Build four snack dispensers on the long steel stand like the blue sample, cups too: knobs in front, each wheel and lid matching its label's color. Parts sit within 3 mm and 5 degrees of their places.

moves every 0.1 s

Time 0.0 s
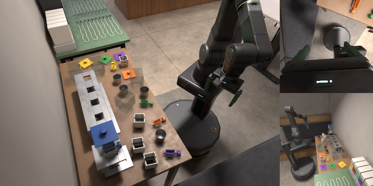C549 R585649380500600500429500570110e601542457

hold
B501496497
B502487488
B504474476
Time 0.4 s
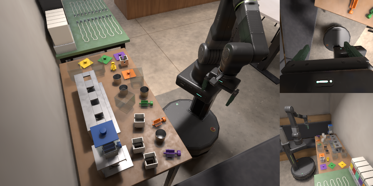C549 R582649381500600500430499571110e599542458

B505461464
B506451455
B507444448
B507440444
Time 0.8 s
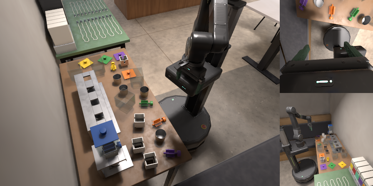C549 R550649402500600500441500581110e581542473

R500500500 B507438442
B507439444
B507443448
B506451454
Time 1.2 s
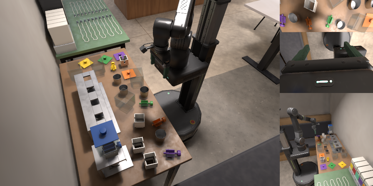C549 R520649430500600500455500589110e562542495

B505460463
B504472474
B502485486
hold
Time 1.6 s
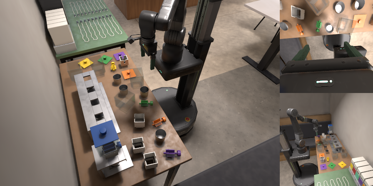C549 R509649443500600500461500592110e553542507

hold
hold
hold
hold
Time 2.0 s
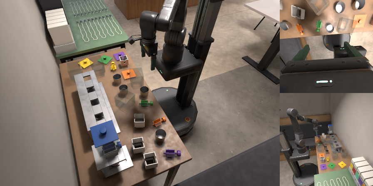C549 R509649442500600500461500592110e553542507

R499501493500500500462
R497503483
R495507470500501500500
R494513462500502500500
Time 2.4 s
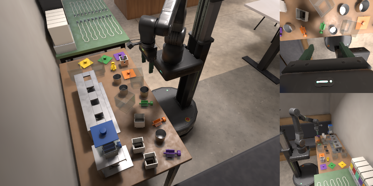C549 R508651432500600500462500593072e551542499

R493517457500503500500
R493518455500503500500
R493519454499503500500
R493520454499503500500
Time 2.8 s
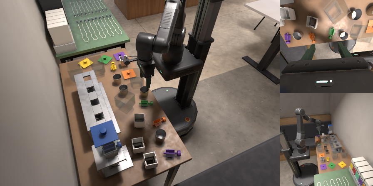C549 R505659415500600501466499594072e544547479

R493521455499504500500
R493522455499504500500
R493522455499503500500
R493522456499503500500
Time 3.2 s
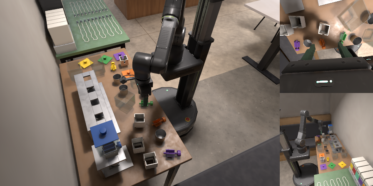C549 R501670392500600501472499596072e539555460

R493523456499504500500
R493524457499504500500
R493525458499503500500
R494526458499503500500
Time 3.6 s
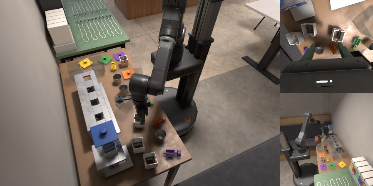C549 R498681373501600500477500597072e535568442

R494527459500504501500
R494529461500504501500
R495530466499502500500
R496530472499501500500
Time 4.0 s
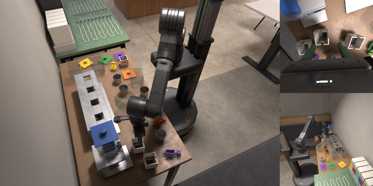C549 R496694356500600501481499598072e532584427

R497524483499501500500
R499517493
R500507498
hold
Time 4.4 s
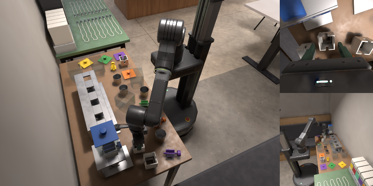C549 R495700353500600500482500598072e531592422

hold
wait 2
R500499502
R501498503
hold
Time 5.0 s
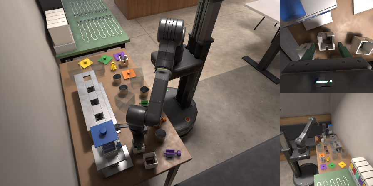C549 R495700353500600500482500598072e531591422

hold
hold
R500506501
R500513501
R500519501
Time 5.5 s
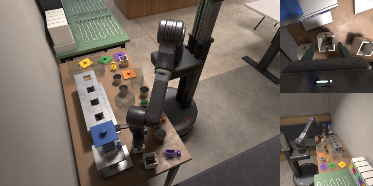C549 R495703353500600501482500598072e531593421

R501521500
R501519501
R500514501
R500506501
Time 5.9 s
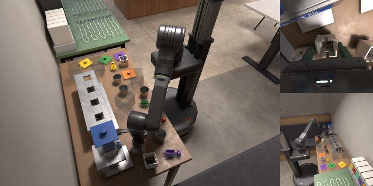C549 R495711353500600500482500598072e530597419

hold
hold
R501499501500500500475
hold
hold
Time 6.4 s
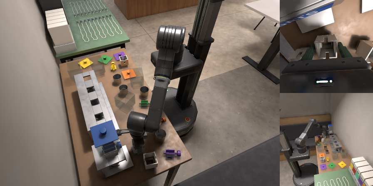C549 R495712353500600500482500598072e530598419

hold
hold
hold
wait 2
R500489502
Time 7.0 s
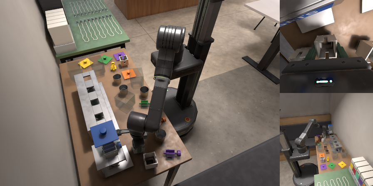C549 R495712353500600501482500598057e530598419

R500478503
R500466507500499500500
R499457513500498500500
R494453521500497500500
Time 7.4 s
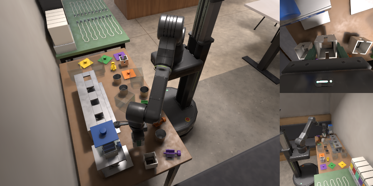C549 R495696357500600500480500598058e531589424

R486455526500496500500
R477459528500496500500
R471463527500495500500
R465468526501495500500
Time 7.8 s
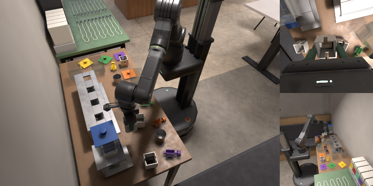C549 R484680368500600500473500596058e528576436

R461472524501496500500
R457476523500496500500
R454479521500495501500
R452483519500495501500
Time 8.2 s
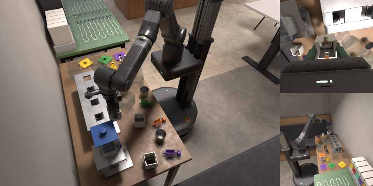C549 R465670377500600500466500594058e520573442

R451489517500496500500
R454498514500496500500
R461506511
R475513507500499501500
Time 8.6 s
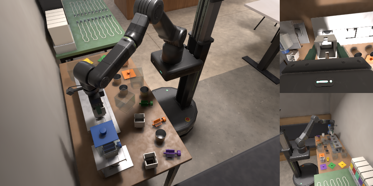C549 R446670382501600500462500593058e509578443

R489515504
R498509502
hold
hold
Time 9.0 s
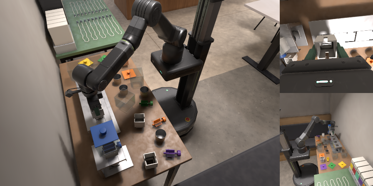C549 R444674383500600500462500592058e507581442

R502506501
R502513501
R502514501
R501511501
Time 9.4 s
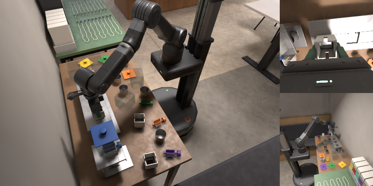C549 R445679383500600500462500592058e506582441

R501510502
R501511502
R500509501
R500506501
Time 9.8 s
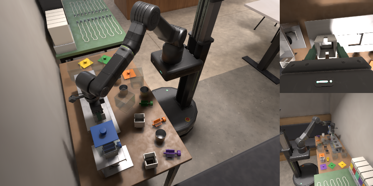C549 R445684383500600500462500592058e505584440

hold
hold
R500499501
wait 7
R501499501500500500519
hold
hold
hold
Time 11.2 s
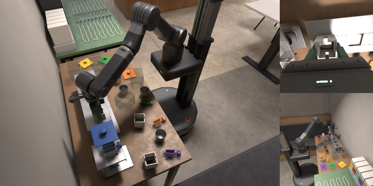C549 R445684383500600500462500592058e505584440

hold
hold
R500497502
R500488502
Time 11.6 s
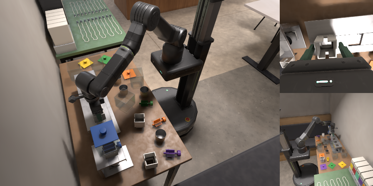C549 R445683383500600501462500592077e505584440

R501478502
R507470501
R516467500500500500506
R532473496500501500500
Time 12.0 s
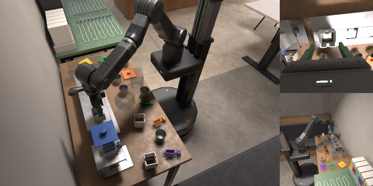C549 R450671382500600500462500592077e509578443

R545482493500502500500
R553491490500503500500
R554497488500504500500
R553502484500503500500
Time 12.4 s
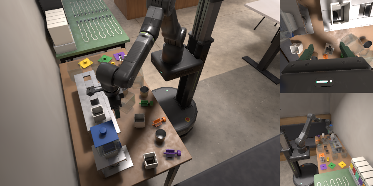C549 R472668377500600500466499594083e521571444

R552505481500503500500
R550509478500503499500
R548511475500503499500
R545514471499504500500
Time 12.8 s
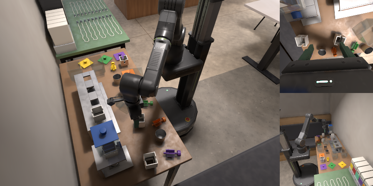C549 R493672366500600501471499596083e532571440

R541516468499504500500
R536518464499503500500
R530522461500503500500
R522527459500503499500
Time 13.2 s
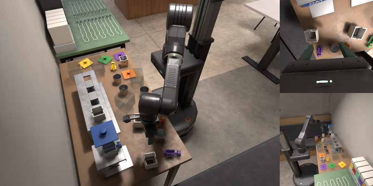C549 R508682350499600501476499597083e539580429

R515531460499503499500
R507534464499503500500
R502534471
R499528482
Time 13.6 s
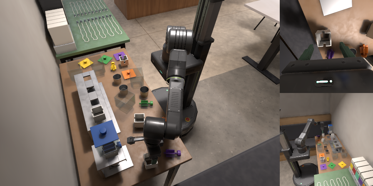C549 R511697335500600501479499598083e540599416

R499519492
R499509499
hold
hold
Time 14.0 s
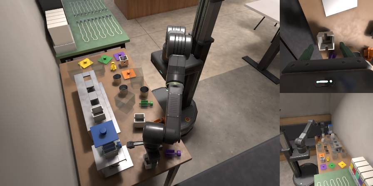C549 R510700334500600500479500598083e539604413

hold
R501505500
R501512500
R500518501
R500521501
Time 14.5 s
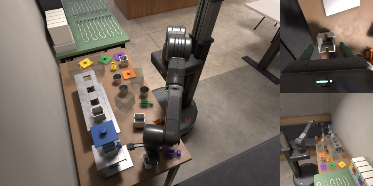C549 R510705333500600500479500598083e539607412

R500519501
R501513501
R500506501
hold
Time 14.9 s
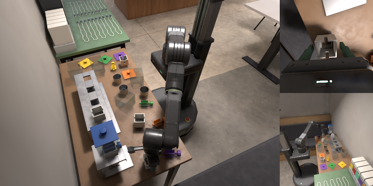C549 R510712333500600500479500598083e539610411

R500499501
R501499502500501500464
hold
hold
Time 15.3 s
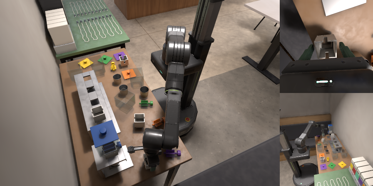C549 R510712333500600500480500598071e539610411

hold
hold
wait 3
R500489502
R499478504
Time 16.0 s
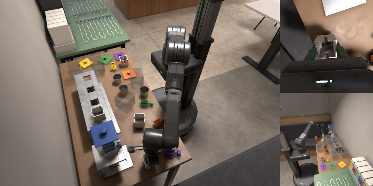C549 R510711334500600501480499598058e539609411

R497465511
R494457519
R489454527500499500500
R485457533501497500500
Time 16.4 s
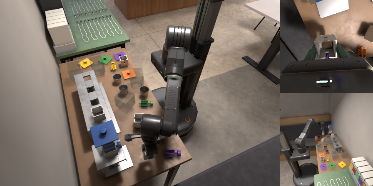C549 R507694341500600500479500598058e538595419

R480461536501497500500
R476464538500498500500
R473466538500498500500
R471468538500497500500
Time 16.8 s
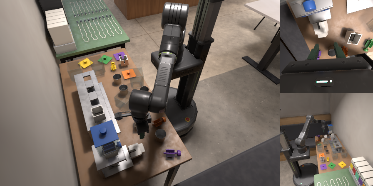C549 R497678356500600500476500597047e534578432

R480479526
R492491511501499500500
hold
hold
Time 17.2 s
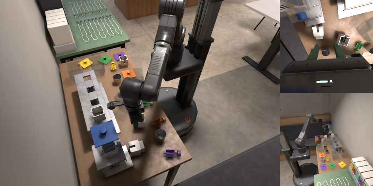C549 R492673363500600500473500596047e532574436

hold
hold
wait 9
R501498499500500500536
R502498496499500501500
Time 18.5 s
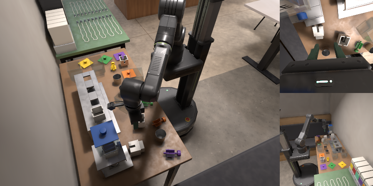C549 R492673363500600501473499596047e532574436

R502507493499500503500
R502519491499500505500
R502531489498500507500
R502538488497500508500
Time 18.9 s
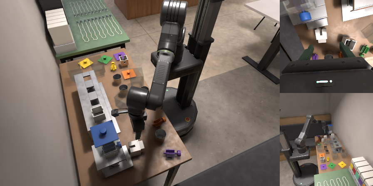C549 R492683357492600498474499596083e533578432

R501543488497500509500
R501543489496500510500
R501540491497500510500
R501535493497500508500
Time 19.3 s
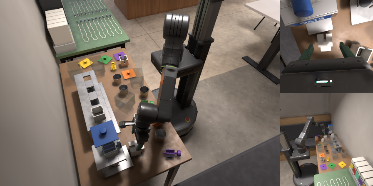C549 R493699353479598495474499596083e536587424

R500527496498500505500
R500517499
R501507501
hold
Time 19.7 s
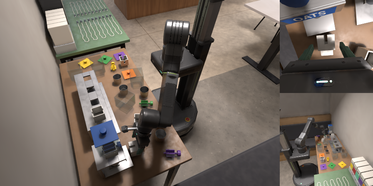C549 R493708352475597494474500596083e536592420

hold
R500499501
R500500501
R499506500
R497514500
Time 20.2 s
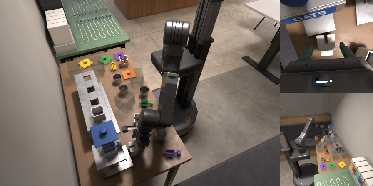C549 R493708352475597493474500596083e536593420

R495521499
R495525499
R496522500
R497516501
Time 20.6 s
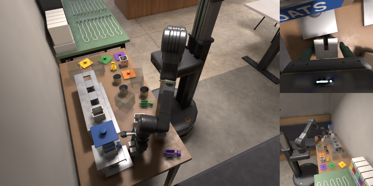C549 R490719351475597494474500596083e534600416

R498507501
hold
hold
R500498501499500500464
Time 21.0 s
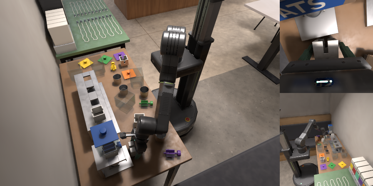C549 R490721351475597493474500596083e534602415

hold
R500499501
hold
hold
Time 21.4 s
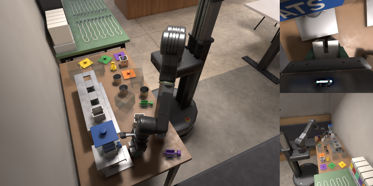C549 R490721351475597493474500596058e534602416

R501499501
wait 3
R500491502
R500484502500498500500
R501484503500492500500
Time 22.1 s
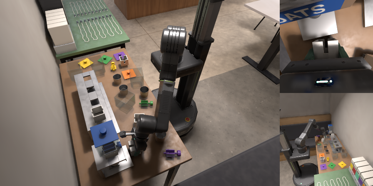C549 R490718351475597492472501596058e534599417

R502491505500486500500
R502494505500484500500
R502496505500483500500
R502496504500482500500
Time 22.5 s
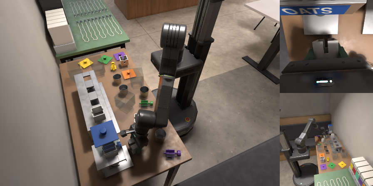C549 R490716352478597487451500587058e533595419

R502497505500481500500
R502498505500481500500
R503498505500482500500
R503497505500482500500
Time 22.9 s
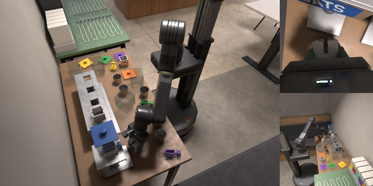C549 R491715354482597482429500570058e532592422

R502498506500482500500
R502499506500481500500
R503499505500481500500
R503498505500482500500
